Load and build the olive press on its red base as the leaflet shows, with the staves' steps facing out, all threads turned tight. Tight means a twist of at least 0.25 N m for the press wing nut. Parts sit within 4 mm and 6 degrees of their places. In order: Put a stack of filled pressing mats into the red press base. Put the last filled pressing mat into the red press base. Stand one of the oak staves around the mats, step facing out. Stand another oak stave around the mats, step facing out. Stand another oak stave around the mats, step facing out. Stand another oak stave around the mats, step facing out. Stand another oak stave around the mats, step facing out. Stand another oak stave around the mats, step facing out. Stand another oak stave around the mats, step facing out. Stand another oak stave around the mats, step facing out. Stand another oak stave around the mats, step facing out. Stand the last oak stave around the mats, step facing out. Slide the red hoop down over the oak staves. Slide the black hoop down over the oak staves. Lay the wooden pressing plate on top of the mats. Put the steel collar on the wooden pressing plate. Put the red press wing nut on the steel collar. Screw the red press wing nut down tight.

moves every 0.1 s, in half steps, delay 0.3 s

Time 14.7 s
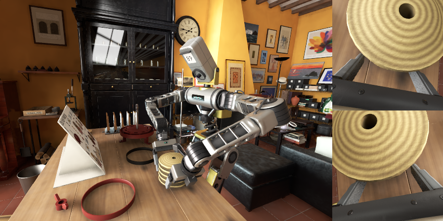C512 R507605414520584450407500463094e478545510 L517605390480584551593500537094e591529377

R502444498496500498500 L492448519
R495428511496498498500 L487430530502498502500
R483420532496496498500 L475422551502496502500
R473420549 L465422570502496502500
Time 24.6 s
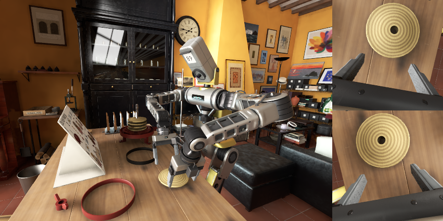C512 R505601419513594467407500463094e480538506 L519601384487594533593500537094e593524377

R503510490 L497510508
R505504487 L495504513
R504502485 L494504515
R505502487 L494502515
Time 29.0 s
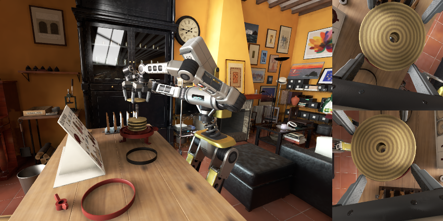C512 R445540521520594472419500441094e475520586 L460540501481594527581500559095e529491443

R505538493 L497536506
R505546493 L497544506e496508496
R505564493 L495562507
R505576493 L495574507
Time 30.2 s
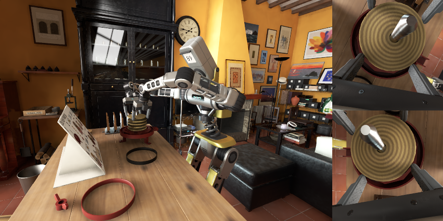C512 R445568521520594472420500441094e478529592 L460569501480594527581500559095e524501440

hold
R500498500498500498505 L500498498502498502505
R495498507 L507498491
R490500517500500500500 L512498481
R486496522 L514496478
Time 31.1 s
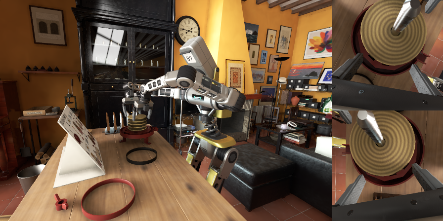C512 R443568524521594472420500440099e478530593 L462568498479594528580500560100e526499436

R551466504515520508464 L542450427502494502500e555458432
R582490495519528510500 L547470414502494502500e560468425
R598504491523536512500 L548480410502494500500e566480420
R606508490525538509500 L550482410502492500500e568486424
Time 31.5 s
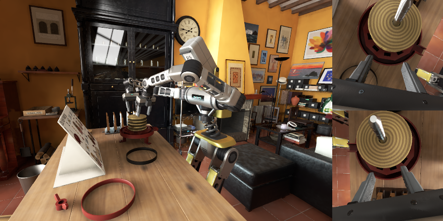C512 R444560527518595473417500444055e480527594 L467558490478593528580500560062e532492428

R604508491525536507500 L550482410502492502500e574492427
R594506492523534506500e488482483 L550484408502494502500e577498431
R570504492518526502500 L550484408502494500500
R546504495512516501500 L548482410502494500500
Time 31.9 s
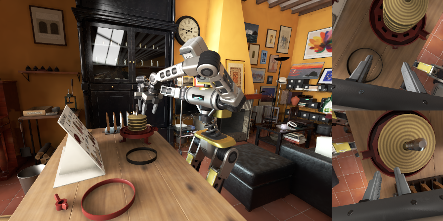C512 R464559526505599487406500466028e483526599 L478552471476593529576500565062e546487411

R522504498 L548482410502492502500
R506500499 L548482410502492502500
L550482410500494502500e586524460
L550482410500494502500e585526466
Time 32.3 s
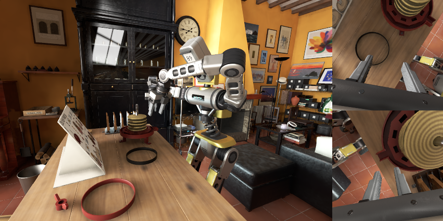C512 R479560525499600500401499485028e480523595 L489549451473592529573500568062e564488396

L548482410502492500500e581532471
L548482408502492500500e576538476
L548482408502494502500e572542482
L548482408500494502500e567542487
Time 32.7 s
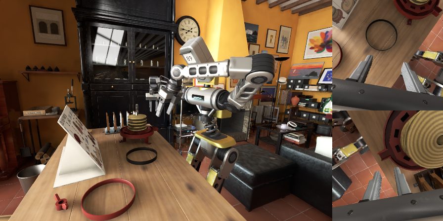C512 R480560525500600500401500486028e480523595 L500544432469590529569500572062e584494387

L550482408500492502500e559542491
L548482408500492502500e554540494
L548482410502494502500e544536497
L545482415502494500500
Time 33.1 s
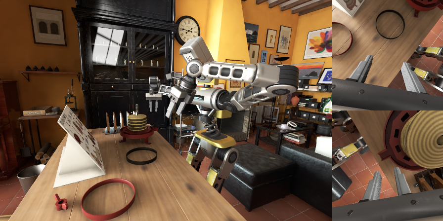C512 R480560525500600500401500486028e480523595 L512541412466589529565500576062e600503383

L535486434500494500500
L523490455
L510496477500498500500
hold
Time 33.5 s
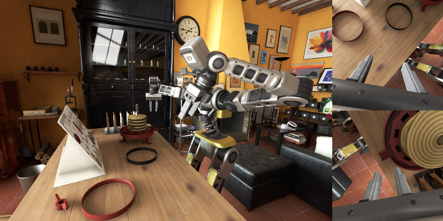C512 R480560525500600500401500485028e480523595 L523537393463588529561500579062e611512382

L500500500
hold
hold
B500500504
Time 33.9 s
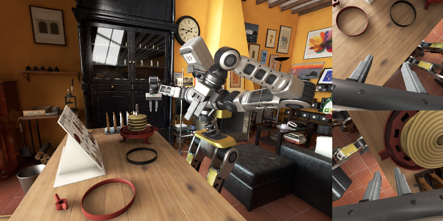C512 R480560525500600500401500486028e480523595 L526536387463588529560499580062e613514382

B500500510
B500500517
B500500524
B500500531
B500500538
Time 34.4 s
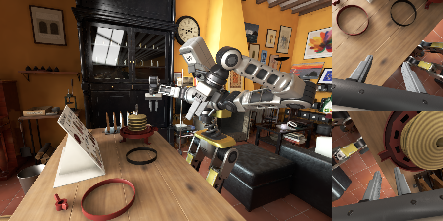C512 R480560523500600500401500484028e479523593 L527536386462588528559500581062e614514382

R500500498 L502500498 B500500544
B500500550
B500500556
B500500561
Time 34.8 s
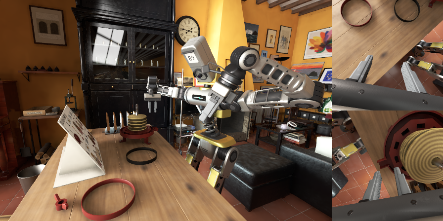C512 R479560515500600500403500475028e472523584 L539535382460588524551500586062e625514386

B500500565
B500500569
R502500500 B500500573
B500500577
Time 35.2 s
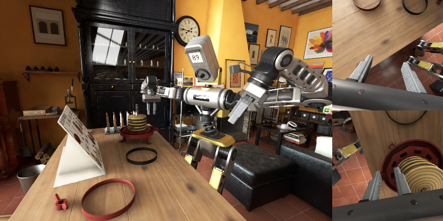C512 R479560498500600500409500459028e460523565 L560535377456588517536500593062e645514396

L502500500 B500500580
B500500581
B500500582
B500500583
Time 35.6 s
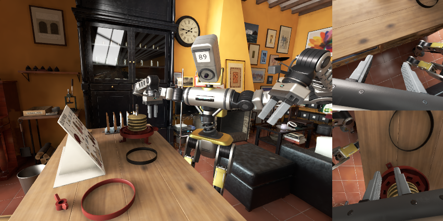C512 R483560476500600500420500440028e450523538 L589535377453588507515500599062e668514414

B500500583
B500500583
B500500582
B500500580
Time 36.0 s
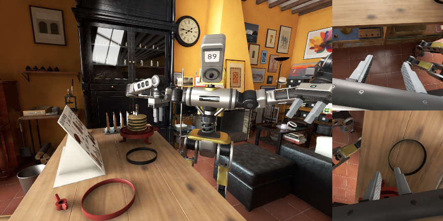C512 R494560454500600500437500422028e446523505 L621535384453588495489500599062e688514440

B500500578
B500500575
B500500571
L498500500 B500500567
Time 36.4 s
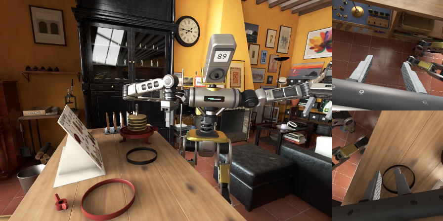C512 R510560435500600500459500409028e451523473 L651535399456588484465500594062e701514470

B500500563
B500500558
B500500553
B500500547
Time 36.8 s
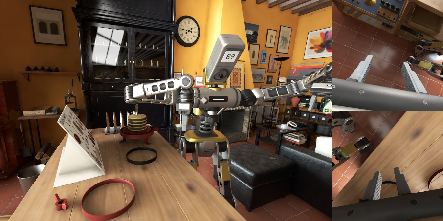C512 R527560422500600500480500402028e461523446 L672535418460588475445500584062e706514498

B500500541
B500500534
R498500500 L500500498 B500500527
B500500520
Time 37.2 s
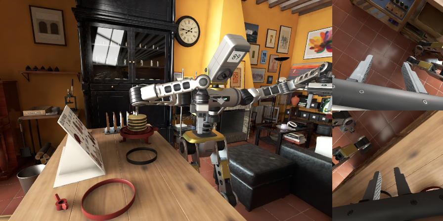C512 R541560415500600500496500400028e473523428 L685535435465588468432500574062e706514519

L498500498 B500500514
hold
B497500498
B490500489
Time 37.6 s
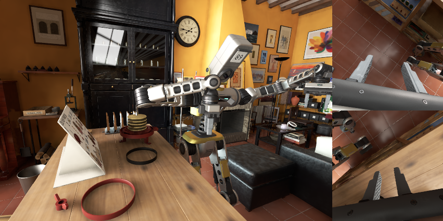C512 R549560413500600500505500400028e480523419 L691535444468588465426500567062e704514530

B481500479
R496498502 L498498502 B471501468
R496500502500502500500 L498498500 B463502458
B455502450
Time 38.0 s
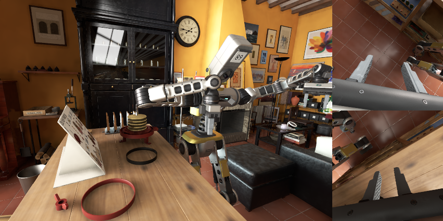C512 R549560414500600500505500400028e479523421 L690536445468588466426499568062e703514531

L498500500 B449502443
B443503437
R498498502 B438504431
B435505427
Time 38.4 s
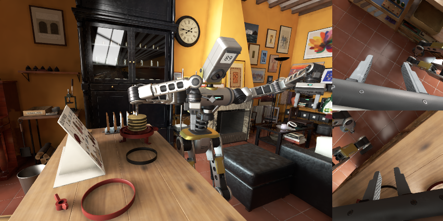C512 R535560429500600500494500400028e464523448 L679536446465588469434499575062e700513530

B433505424
B431505423
L500500500 B431505423
B433505424
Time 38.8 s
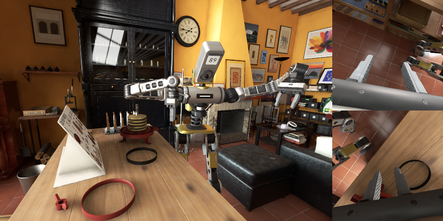C512 R509560469500600500471500404028e446523498 L654536453459588478452499588062e695513530

B436504427
B439504431
B444504437
B450503444
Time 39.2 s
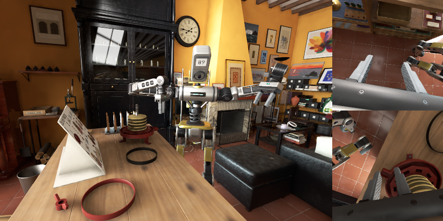C512 R494560515500600500450500414028e439523558 L630535465455588488474500597062e688513530

B457502452
R500502496 L502500498 B465501460
B473501469
B482500479
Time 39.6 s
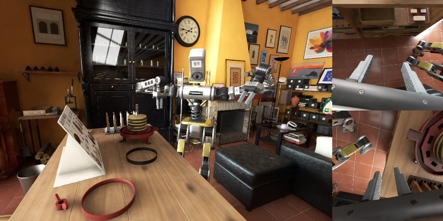C512 R490560555500600500434500425028e444523608 L614535479453588497493500600062e683513532

L502502498 B491500490
R500500496 B502500493
B515500484
R500502498 L498502496 B529499467
